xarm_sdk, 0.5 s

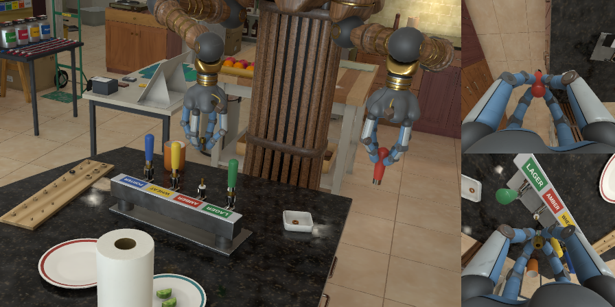R 796 21 272, 0 -1 -100, 3 -100 1, 25, tips 0 -21 178, 22 0 178, 0 23 179, -22 0 179. L 795 529 360, 0 0 -100, 74 -67 0, 23, tips 0 22 178, 21 1 179, 0 -21 178, -21 0 179. Base. Camera 2074 653 860, -85 -36 -40, -42 90 8
right.set_servo_cartesian([795.6, 20.5, 272.4, 179.6, -0.1, 1.7])
right.set_gripper_position(109)
right.move_thumb(0.0, -21.4, 178.3)
right.move_index(22.3, 0.1, 178.4)
right.move_middle(-0.1, 23.2, 178.8)
right.move_ring(-22.4, 0.1, 179.0)
left.set_servo_cartesian([795.0, 528.9, 359.9, 179.9, 0.0, 47.6])
left.set_gripper_position(98)
left.move_thumb(0.0, 21.5, 178.4)
left.move_index(21.3, 1.1, 178.7)
left.move_middle(0.1, -20.6, 178.4)
left.move_ring(-21.4, 0.0, 178.5)
base.move(0.0, 0.0, 0.0)

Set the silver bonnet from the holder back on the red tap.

right.set_servo_cartesian([795.6, 29.6, 214.0, 179.9, -0.2, -9.5])
right.set_gripper_position(45)
right.move_thumb(0.0, -9.5, 171.7)
right.move_index(5.0, 0.0, 169.0)
right.move_middle(0.0, 5.7, 169.5)
right.move_ring(-4.1, 0.0, 168.9)
left.set_servo_cartesian([795.5, 527.8, 360.3, 179.9, 0.0, 47.5])
left.set_gripper_position(32)
left.move_thumb(-1.0, 12.5, 174.3)
left.move_index(11.3, -0.7, 173.7)
left.move_middle(0.2, -6.3, 170.3)
left.move_ring(-12.1, 0.1, 174.4)
base.move(-0.1, -0.1, 0.0)
